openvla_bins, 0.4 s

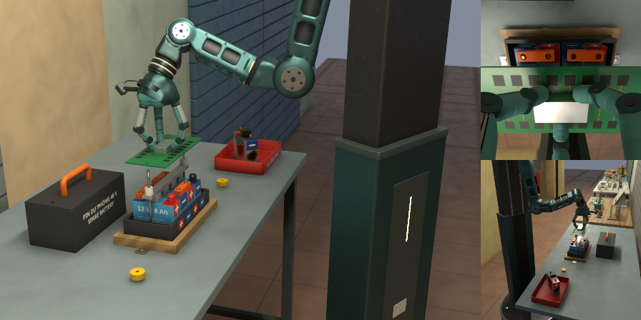R -178 -40 1449, 2 94 34, 75 -24 61, 35, tips 0 -24 151, 21 12 151, -26 15 153. Base. Camera 1450, 0 -94 -35

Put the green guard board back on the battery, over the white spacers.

128 138 131 128 128 128 35 128 128 128 128 128 128 128 128 128 128 128 128
